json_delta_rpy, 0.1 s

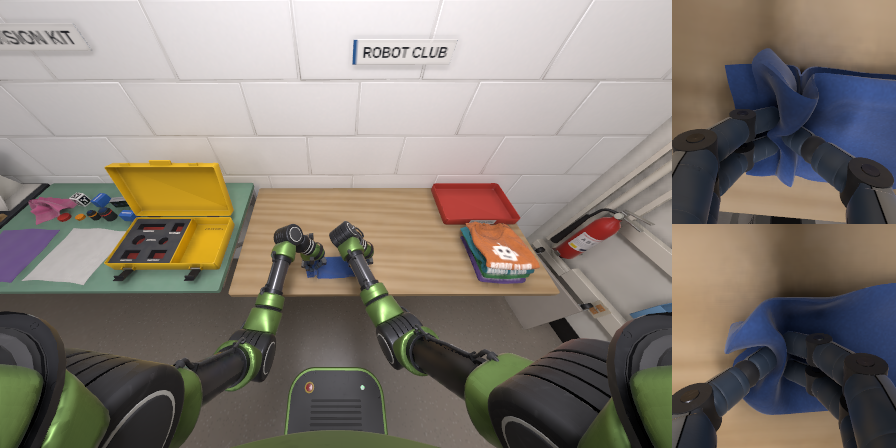R 539 -94 19, 0 1 -100, -4 100 1, 2, tips 0 -13 146, 12 6 147, -12 5 147. L 536 89 19, 1 0 -100, 4 -100 0, 0, tips 0 7 145, 12 -10 147, -12 -10 146. Base. Head 0 52. Camera 108 0 856, 61 0 -79, 0 -100 0

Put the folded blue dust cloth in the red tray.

{"right": {"grip": 0.00}}
